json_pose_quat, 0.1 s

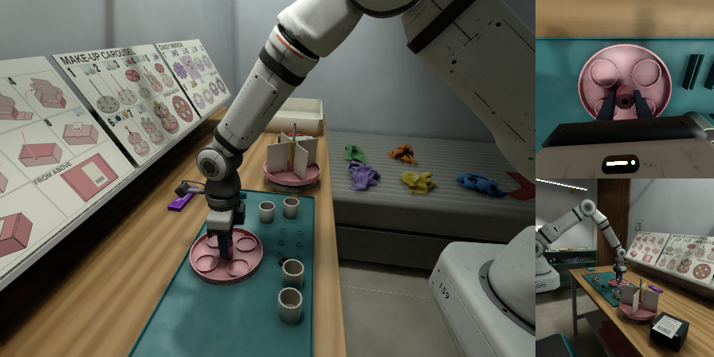R 585 -169 35, 0 0 -100, 0 -100 0, 31. Camera 469 288 483, 5 -87 -50, -100 -7 2
{"arm": {"position": [0.585, -0.169, 0.035], "rotation": [0.001, -1.000, -0.001, 0.000], "gripper": 0.031}}

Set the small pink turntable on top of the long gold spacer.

{"arm": {"position": [0.585, -0.170, 0.042], "gripper": 0.001}}
